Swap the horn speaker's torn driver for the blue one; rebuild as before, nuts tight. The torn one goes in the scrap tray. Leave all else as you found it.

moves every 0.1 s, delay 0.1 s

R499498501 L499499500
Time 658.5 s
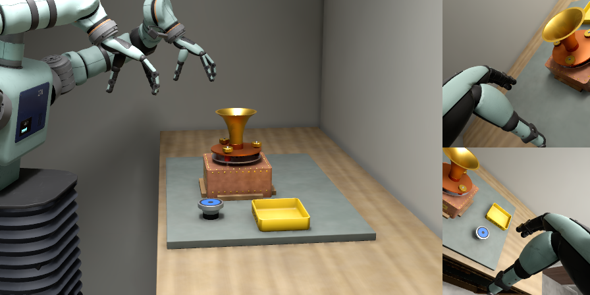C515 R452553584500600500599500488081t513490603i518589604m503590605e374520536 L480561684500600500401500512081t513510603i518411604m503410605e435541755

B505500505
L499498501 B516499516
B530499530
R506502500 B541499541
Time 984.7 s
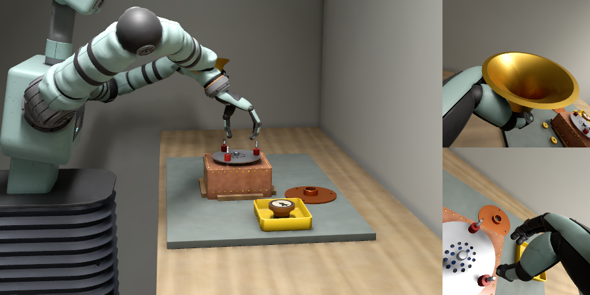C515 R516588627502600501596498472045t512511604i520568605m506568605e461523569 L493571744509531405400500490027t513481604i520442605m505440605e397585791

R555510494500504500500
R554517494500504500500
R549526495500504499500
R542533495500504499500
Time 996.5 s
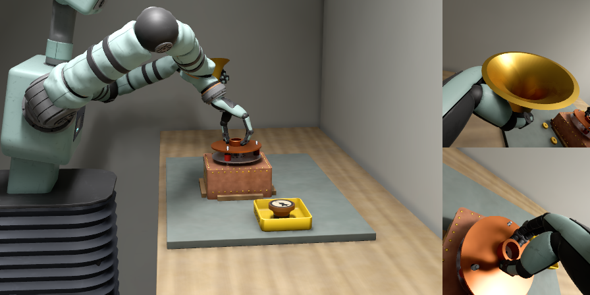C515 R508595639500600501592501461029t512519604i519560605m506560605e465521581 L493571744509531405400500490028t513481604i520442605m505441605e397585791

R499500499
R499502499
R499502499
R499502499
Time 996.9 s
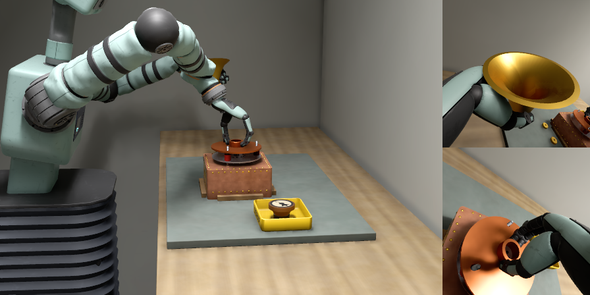C515 R508596639500600501592501461029t512519604i519560605m506560604e466522581 L493571744509531405400500490028t513482604i520442605m505441605e397585791

hold
hold
hold
R499499499
R498497499
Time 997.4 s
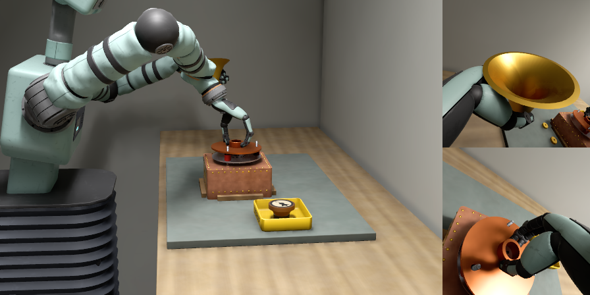C515 R508596639499600502592501461029t512519604i519560605m505560604e466522581 L493572744509531405400500490028t513482604i520442605m505441605e397585791

R498495499i499491498m500492497
R499494499
hold
hold
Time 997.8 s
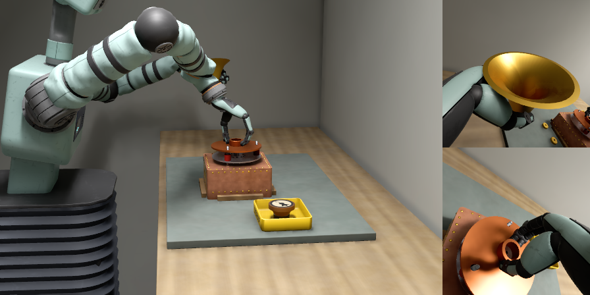C515 R508595639500600501592501461029t512519604i519560605m506560604e465521581 L493571744509531405400500490028t513482604i520442605m505441605e397585791

hold
R499498498501500499500
R498498498502500499500
R498500498
R499502498
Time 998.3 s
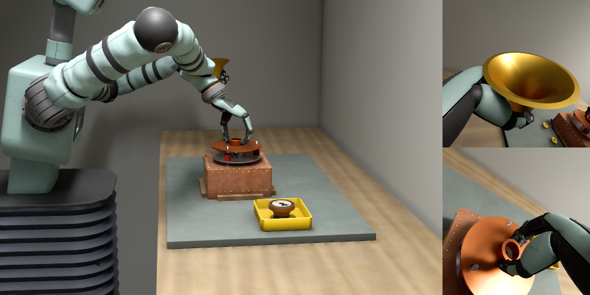C515 R508595639500600503592501461029t512519604i519560605m506560604e465522580 L493571744509531405400500490028t513482604i520442605m505441605e397585791

R499503499
R499503499
hold
hold
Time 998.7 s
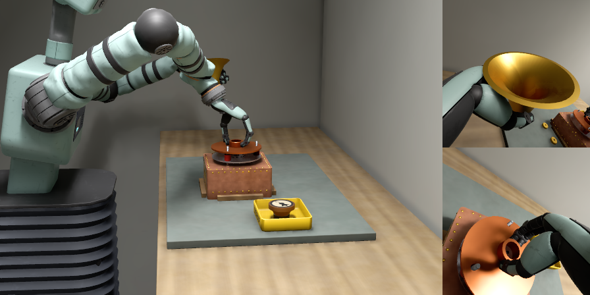C515 R508596639501600503592501461029t512519604i519560605m506560604e466522580 L493571744509531405400501490028t513482604i520442605m505441605e397585791

hold
R499500499
R498498498
R498496498
R499494499
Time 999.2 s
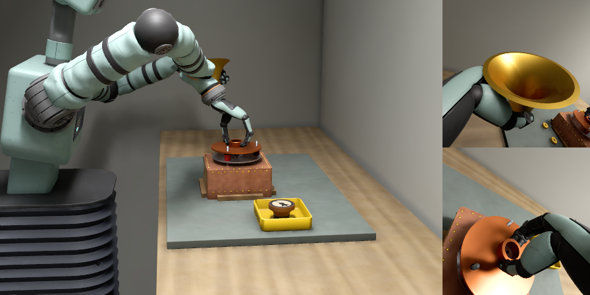C515 R508595639500600503592501461029t512519604i519560605m506560604e465522580 L493572744509531405400500490028t513482604i520442605m505441605e397585791

hold
hold
hold
hold
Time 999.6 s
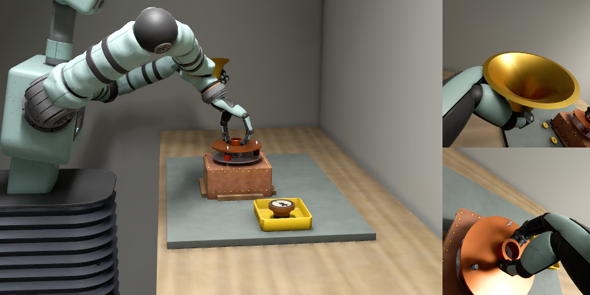C515 R508594639500600503592501461029t512519604i519560605m506560604e465522580 L493571744509531405400500490028t513482604i520442605m505441605e397585791

R498498498501501499500
R498498498502502499500
R498500498
R499503498
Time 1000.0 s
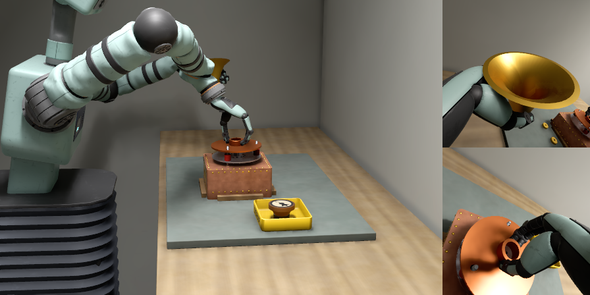C515 R508595639501600505592501460029t512519604i519560605m506560604e465522579 L493571744509531405400500490028t513482604i520442605m505441605e397585791

R499504498
R499503499
hold
R499501498
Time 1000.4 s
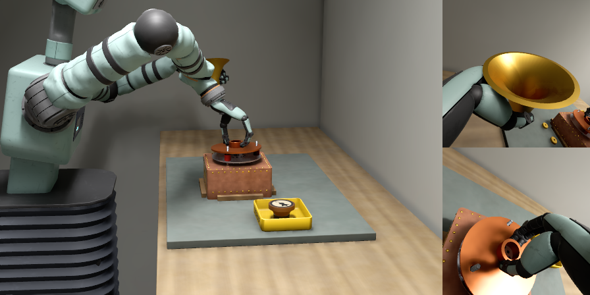C515 R508596639502600504592500460029t512518604i519560605m506559604e465523580 L493571744509531405400500490028t513482604i520442605m505441605e397585791

Rt502519495i500491499m499493499
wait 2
R499500498501500501500
R499498498
R499496498
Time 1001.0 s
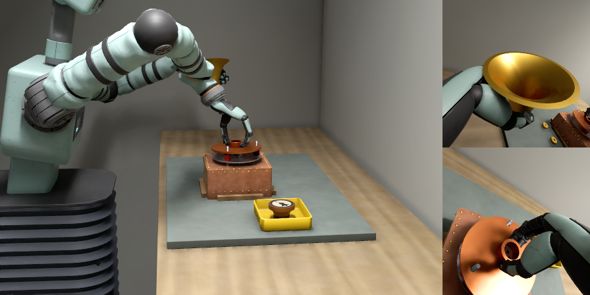C515 R508596639502600505592501460029t512519604i520560605m505559604e465523579 L493572744509531405400500490028t513482604i520442605m505441605e397585791

R499495499
R498495499
hold
hold
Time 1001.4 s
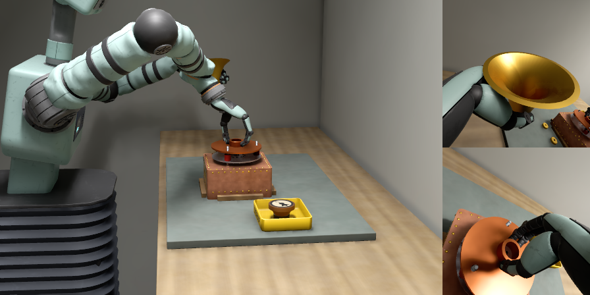C515 R508595638501600505592501460029t512519604i520560606m505560605e465522579 L493571744509531405400500490028t513482604i520442605m505441605e397585791

hold
R499498499499499500500
R499498500499499499500
R499500500
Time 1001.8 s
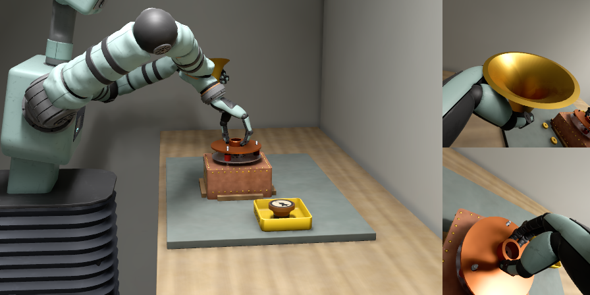C515 R508595639501600504592501461029t512519604i520560606m505560605e465522579 L493571744509531405400500490028t513482604i520442605m505441605e397585791

R499502499t504518495i498490497m500492497
R499503499
R499502499
R499501498
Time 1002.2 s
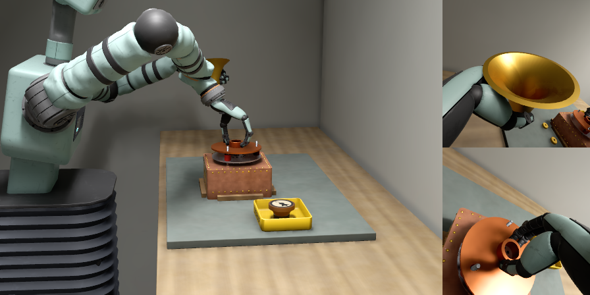C515 R508596639502600504592500461029t512519604i520560605m505560605e466523580 L493571744509531405400500490028t513482604i520442605m505441605e397585791

hold
R499499499500500500500
hold
R499500498t502514497i499493499m500494499
R498500498502500499500t501505499i500498500m500498500
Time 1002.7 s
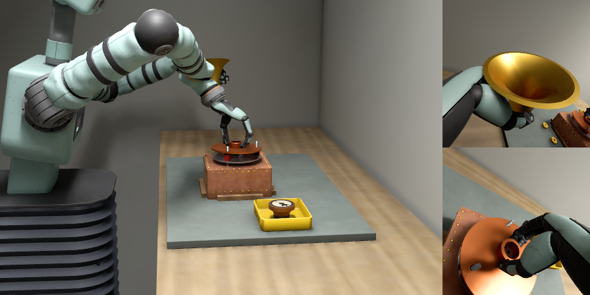C515 R508596639502600504592500461029t513519604i520560605m506560604e466523580 L493571744509531405400500490028t513482604i520442605m505441605e397585791

R498500498503501498500t500499500i500501500m500501500
R498501498i500501500m500501500
Rt500498500i500502500m500502500
R499501499501500500500t500497500i500502500m500503500
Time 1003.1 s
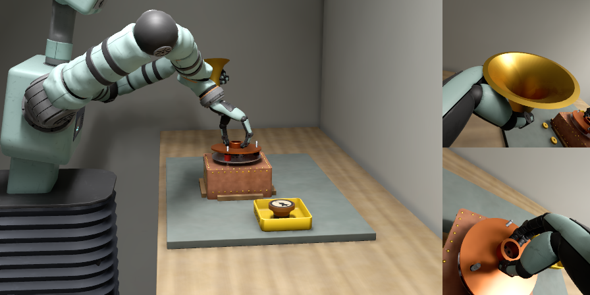C515 R508596639504600507592499461032t513517604i520563606m506561604e465523578 L493571744509531405400500490028t513482604i520442605m505441605e397585791

Rt500493500i500505500m500506501
Rt500491500i500505500m500509501
Rt500490500m500510501
Rt500492500m500510501
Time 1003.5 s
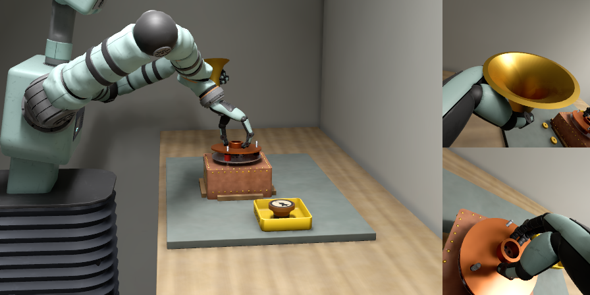C515 R508596639504600507592500461044t513511604i520568606m506566604e465523578 L493571744509531405400500490028t513482604i520442605m505441605e397585791

Ri500501500m499509501
Rt500499500m500501501
Rt500503500
R498495498m500498501
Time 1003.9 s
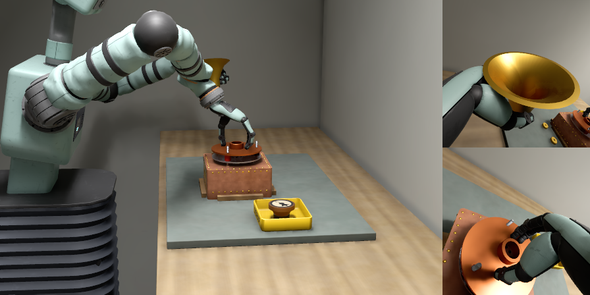C515 R508597639504600507592499461051t513507604i520568606m505572605e465523578 L493571744509531405400500490028t513482604i520442605m505441605e397585791

R498488498
R499481501t500505500i500495500m500496500
R501479504m500495500
R503482511499499500500t500505501m500494500
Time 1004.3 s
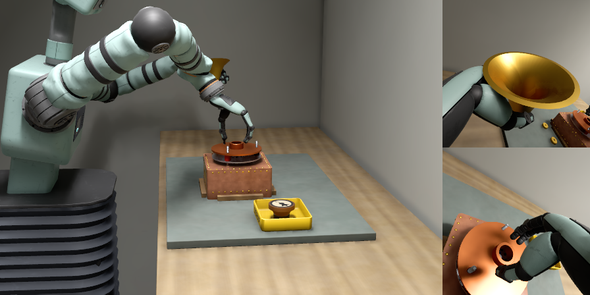C515 R508590640503600507592500461042t513512604i520565606m505568606e463520578 L493571744509531405400500490028t513482604i520442605m505441605e397585791

R508489524499498501500t500501500m500499499
R513498537499496501500t500507499i500496499m500496499 Lt501487497
R517509546498495501500t500500499i500499500m500499500
R517520548498495500500t500506499i500497499m500495499
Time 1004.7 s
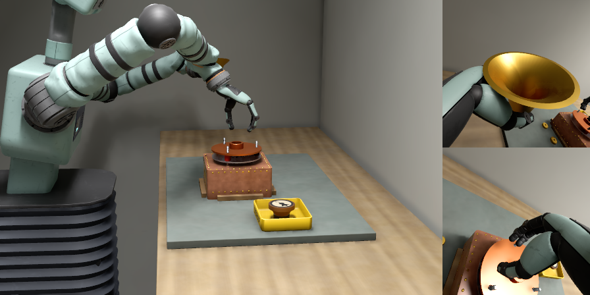C515 R513590655501600504594500466034t513516604i520562605m505564605e468522593 L493571744509531405400500490028t513481604i520442605m505441605e397585791

R516532545498495500500t500499500i500502500m500499500
R513540537498495500500
R508543525499496500500t500498501
R504539514500496500500
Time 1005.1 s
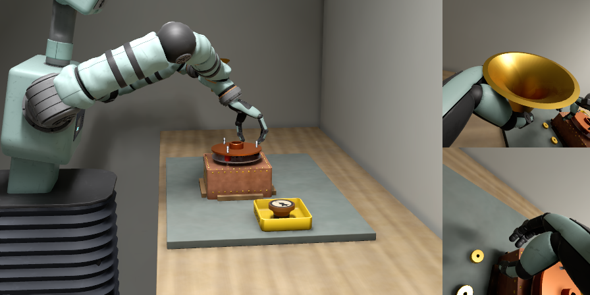C515 R519606672500600501596501472034t513516604i520563605m505563605e474534611 L493572744509531405400500490028t513481604i520442605m505441605e397585791

R501531506500497499500
R500521501500498499500
R499509500
R499501499
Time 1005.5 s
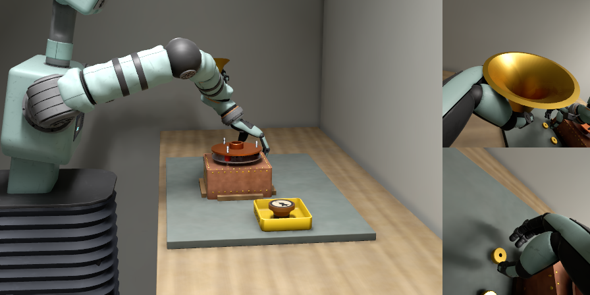C515 R520616674500600500597500475035t513516605i520563605m505563605e476540614 L493571744509531405400500490028t513481604i520442605m505441605e397585791

hold
hold
hold
R499505499
R499511499
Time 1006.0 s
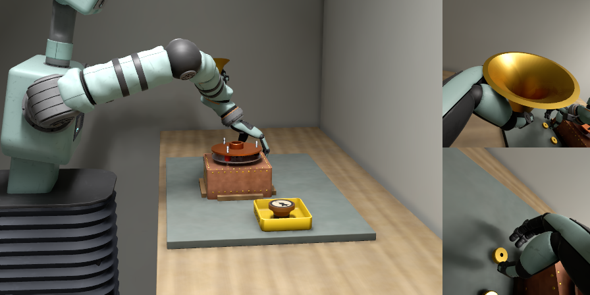C515 R520617674500600500597500475035t513516605i520563605m505563605e476541614 L493571744509531405400500490028t513481604i520442605m505441605e397585791

R499512499
R498510499
R498507498
R499505498t500504500i500498500m500498500
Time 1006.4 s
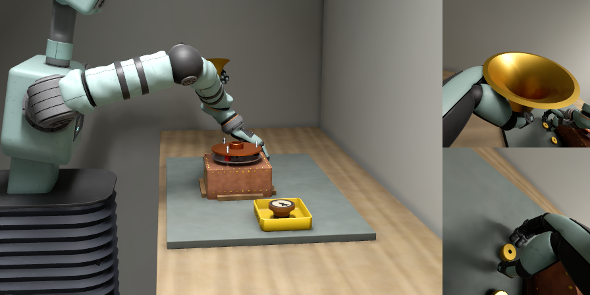C515 R520623674500600500597500475035t513516605i520563605m505563605e477544615 L493571744509531405400500490028t513481604i520442605m505441605e397585791

R499503499499500500500t500506500i500496500m500496500
R499500499i500496500m500496500
Rt500505500i500496500m500496500
Rt500505499i500496500m500496500
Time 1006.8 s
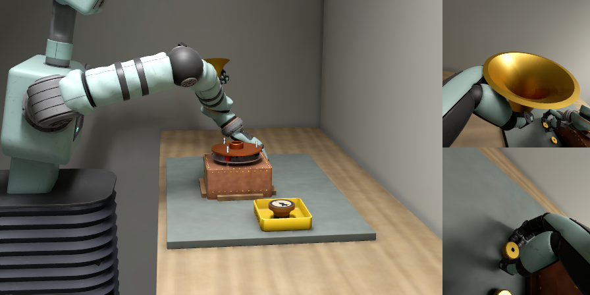C515 R519624674500600499597500475025t513521605i520559605m505558605e477545616 L493571744509531405400500490028t513481604i520442605m505441605e397585791

Rt500505499i500496500m500496500
Rt500502500i500496500m500495500
Rt500502500i500499500m500499500
Rt501508498i499498499m500498499
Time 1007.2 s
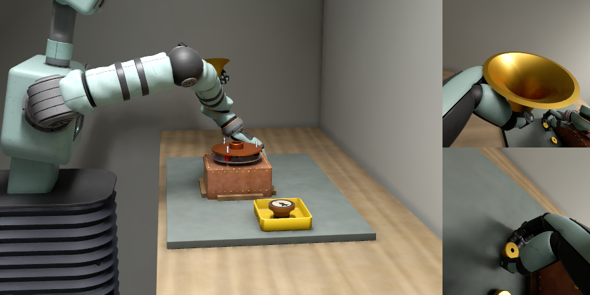C515 R520624674500600499597500475022t513522605i520556605m505555605e477545616 L493571744509531405400500490028t513481604i520442605m505441605e397585791

Rt501514496i499496499m500496498
hold
Rt501513497i499493499m500494498
Rm500493498
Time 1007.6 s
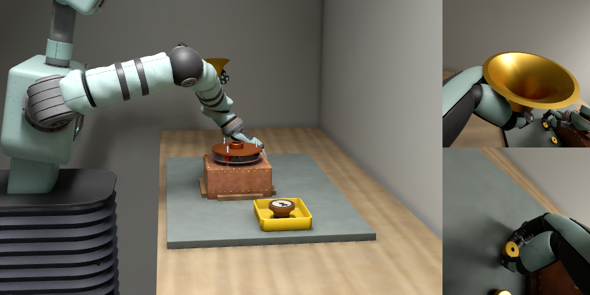C515 R520624674500600499597500475019t513525604i520557605m505556605e477545616 L493571744509531405400500490028t513481604i520442605m505441605e397585791

hold
Rt501512496i499493498
R499498499
R499495499
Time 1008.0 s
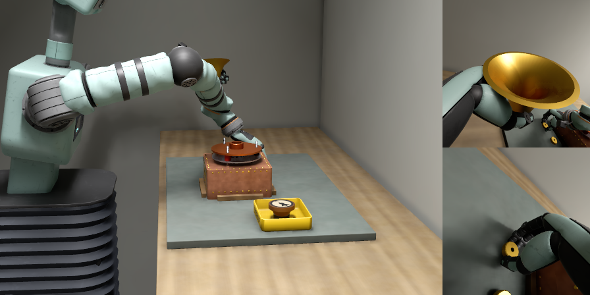C515 R520624674500600499597500475019t513524604i520556605m506555605e477545616 L493571744509531405400500490028t513481604i520442605m505441605e397585791

R499491499501499500500
R499486498501497500500
R499482497500494500500
R499473496500490500500
